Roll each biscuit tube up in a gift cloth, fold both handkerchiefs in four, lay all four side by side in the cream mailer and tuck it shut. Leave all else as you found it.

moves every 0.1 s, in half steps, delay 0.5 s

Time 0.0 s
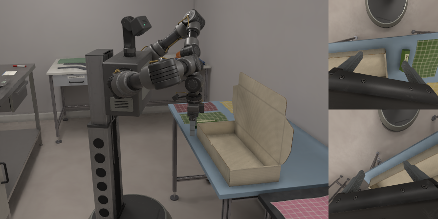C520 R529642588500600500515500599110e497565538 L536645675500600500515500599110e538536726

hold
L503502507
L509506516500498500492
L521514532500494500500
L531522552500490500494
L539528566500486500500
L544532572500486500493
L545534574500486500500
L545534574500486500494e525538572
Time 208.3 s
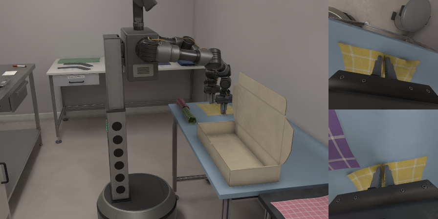C520 R594690768499600506403501477010e566588720 L582690820501600494597500523010e536588850

hold
hold
hold
hold
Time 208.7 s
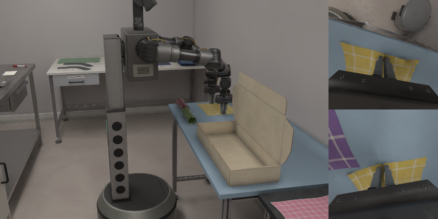C520 R594690768499600506403501477010e566588720 L582690820501600494597500523010e536588850

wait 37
R500502500500500500497 L500506500500500500497
hold
hold
R503502501500500500504
R503502501500500500497 L500506500500500500497
hold
hold
hold
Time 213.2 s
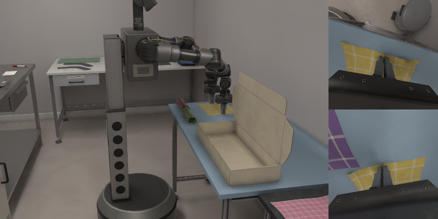C520 R594690768499600506403501477004e566588720 L582690820501600494597500523005e536588850

hold
L500506500500500500504
R500502500501500502504
hold
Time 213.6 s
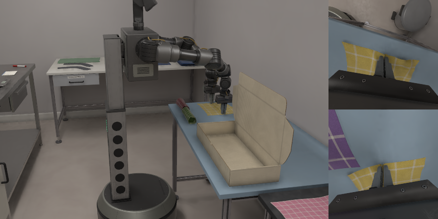C520 R594690768499600506403501477002e565588720 L582690820501600494597500523002e536588850

hold
hold
hold
R500496500 L498498501
R500486500 L498488501
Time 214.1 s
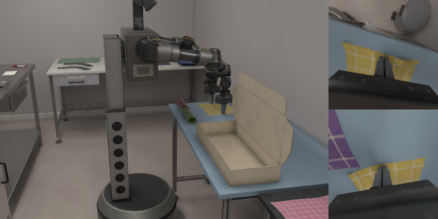C520 R594690768499600506403500477002e566588720 L582690820502600494597500523002e536588850

R502472499 L501474502
R500458500 L500460500
R498448501 L497448499
R496442500502500499500 L497442499e497454514
R496438500503500501500 L497438499
R496438500503500503500 L497436499498500501500
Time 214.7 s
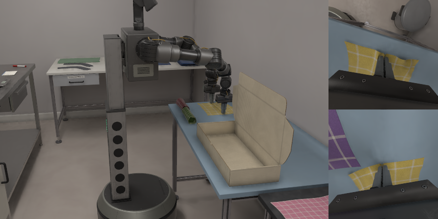C520 R594688768499600506403500477002e566587719 L582688820502600494597500523002e536587851

R497436499503500503500e507450482 L495436498
R493438499503500501500 L493438499
R481448495503504501500 L488450498498504501500
R466464493503506501500 L481462497499508503500
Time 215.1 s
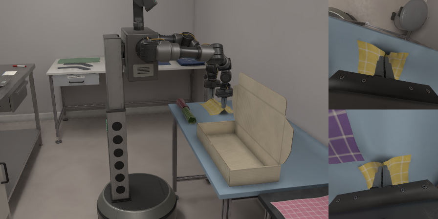C520 R594676768499600507403501477002e568578715 L582676820502600494597500523002e536578854

R453478492501510502500 L473478494499512503500
R443488490499512503500 L468486492501514502500
R438492488500514504500 L463494494501514502500
R434494489502516504500 L463494494499514503500
